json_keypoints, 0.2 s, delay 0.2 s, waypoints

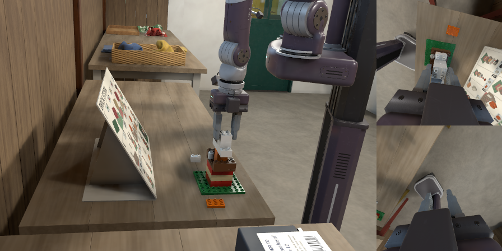R 285 -362 323, 1 0 -100, -33 -94 0, 37. L 230 384 163, 0 0 -100, 92 39 0, 39. Base. Camera 142 1306 525, 19 -92 -35, -97 -23 7
{"right": {"points": [284.1, -361.2, 443.2, 294.3, -334.5, 323.1, 275.2, -388.6, 323.2]}, "left": {"points": [230.3, 384.1, 283.3, 257.8, 395.8, 163.4, 203.1, 372.5, 163.3]}, "base": [0.0, 0.0, 0.000]}

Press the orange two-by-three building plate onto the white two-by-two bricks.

{"right": {"points": [284.3, -361.2, 443.0, 294.5, -334.6, 323.0, 275.3, -388.7, 323.1]}, "left": {"points": [228.6, 395.3, 325.8, 259.9, 408.7, 205.9, 197.9, 382.2, 205.8]}, "base": [0.1, 0.2, 0.001]}
